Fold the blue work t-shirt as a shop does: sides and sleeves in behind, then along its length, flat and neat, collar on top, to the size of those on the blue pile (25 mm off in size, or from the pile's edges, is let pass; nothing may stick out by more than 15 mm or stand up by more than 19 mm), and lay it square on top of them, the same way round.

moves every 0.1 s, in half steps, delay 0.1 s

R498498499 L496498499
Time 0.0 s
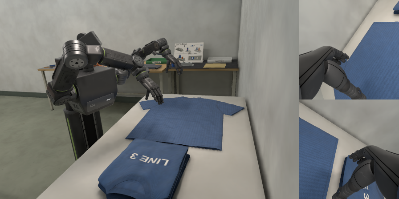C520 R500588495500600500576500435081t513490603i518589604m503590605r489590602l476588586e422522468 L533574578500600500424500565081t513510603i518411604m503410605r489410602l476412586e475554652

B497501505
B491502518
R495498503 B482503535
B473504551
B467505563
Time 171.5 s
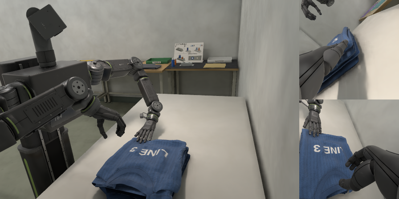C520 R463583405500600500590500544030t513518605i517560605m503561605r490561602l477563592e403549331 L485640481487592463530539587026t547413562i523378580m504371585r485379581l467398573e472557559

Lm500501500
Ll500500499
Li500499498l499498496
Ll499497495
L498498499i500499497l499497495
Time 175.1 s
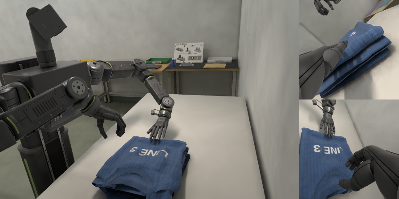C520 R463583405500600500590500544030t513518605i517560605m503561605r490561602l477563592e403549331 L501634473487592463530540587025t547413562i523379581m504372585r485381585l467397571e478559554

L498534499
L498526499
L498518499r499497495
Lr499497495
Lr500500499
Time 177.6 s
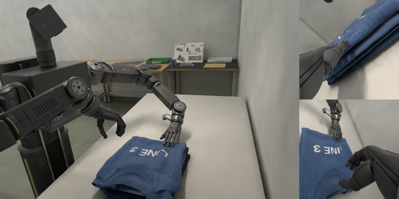C520 R463583405500600500590500544030t513518605i517560605m503561605r490561602l477563592e403548331 L516639466487592463530540587025t547413562i523379581m504372585r485378582l467397571e485569544

hold
Lm500500501
hold
L498500499
hold
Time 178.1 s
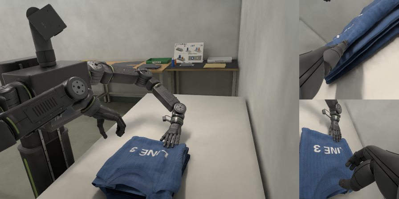C520 R463583405500600500590500544030t513518605i517560605m503561605r490561602l477563592e403548331 L516640466487592462530540587026t547413562i523379581m504371585r485378582l467397571e485570544

hold
L498482499502498501500m500501501
L498462499e494490513
L498442499m500501501
L498434499
L506434496
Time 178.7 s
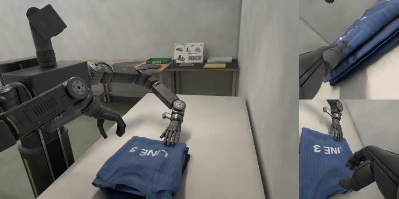C520 R463583405500600500590500544030t513518605i517560605m503561605r490561602l477563592e403549331 L516635466487592463529539587025t547413562i523379581m504372586r485378582l467397571e484569545

L515440492m500499499
L530454486
L542468482
L548490480
L548510480
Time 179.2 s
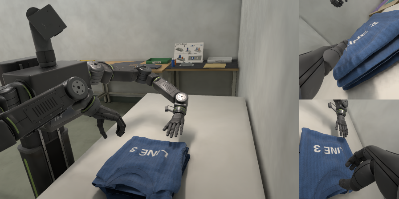C520 R463583405500600500590500544030t513518605i517560605m503561605r490561602l477563592e403549331 L521625464487592463529539587026t547413562i523379581m504371585r485378582l467397571e485566546

L537532484
L522546490
L508552494
L501552498
L498548499
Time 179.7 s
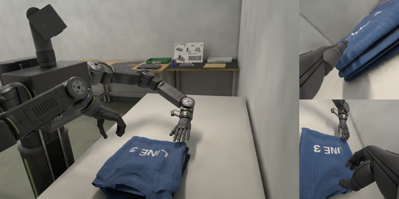C520 R463583405500600500590500544030t513518605i517560605m503561605r490561602l477563592e403549331 L527632462487592463529539587026t547413562i523379581m504371585r485378582l467397571e489571539

L498542499
L498534499
L498526499
hold
hold
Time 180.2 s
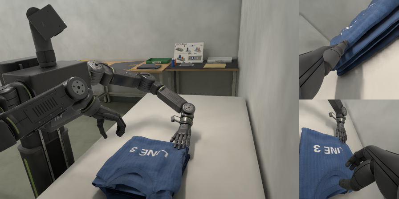C520 R463583405500600500590500544030t513518605i517560605m503561605r490561602l477563592e403549331 L527640462487592463529539587026t547413562i523379581m504371585r485378581l467397571e489575536

hold
L498498499i500499499
L498480499
L498460499i500499499
L497442501
L494434498
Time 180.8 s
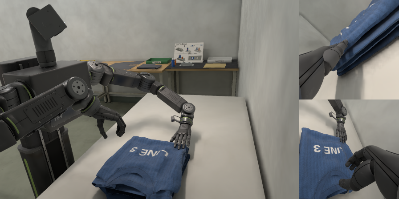C520 R463583405500600500590500544030t513518605i517560605m503561605r490561602l477563592e403549331 L527638462487592463529539587026t547413562i523378580m504371585r485378581l467397571e489574537

L480432489503500499500
L462438480504500499500
L438448463507500498500
L417464452509500497500
L405484444509500497500
